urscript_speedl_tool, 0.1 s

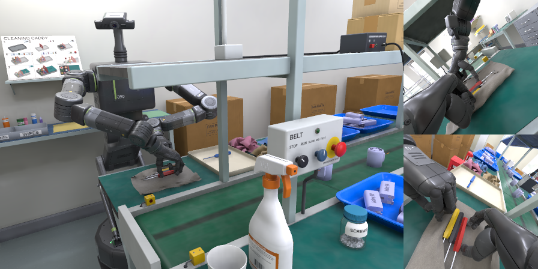R -152 442 1032, -6 99 13, 90 0 44, 45, tips 15 17 124, 24 77 125, 6 77 125, -10 40 66, -22 39 60. L -191 437 1112, 18 88 -44, -32 47 82, 0, tips 22 -44 81, 17 -48 125, 6 -44 74, -10 -40 66, -22 -39 60. Base. Camera 461, -1 27 96, 100 5 0

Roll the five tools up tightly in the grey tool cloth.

speedl(in_tool([0.000, 0.000, 0.000, 0.00, 0.00, 0.00]), a=5) # right
rq_move(136) # right
set_thumb([0.000, 0.000, 0.000]) # right
set_index([0.000, 0.000, 0.000]) # right
set_middle([0.000, 0.000, 0.000]) # right
set_ring([0.000, 0.000, 0.000]) # right
set_little([0.000, 0.000, 0.000]) # right
speedl(in_tool([-0.004, -0.030, 0.010, 0.00, 0.00, 0.00]), a=5) # left
rq_move(255) # left
set_thumb([0.000, 0.000, 0.000]) # left
set_index([0.000, 0.000, 0.000]) # left
set_middle([0.000, 0.000, 0.000]) # left
set_ring([0.000, 0.000, 0.000]) # left
set_little([0.000, 0.000, 0.000]) # left
set_base([0.000, 0.000, 0.00])
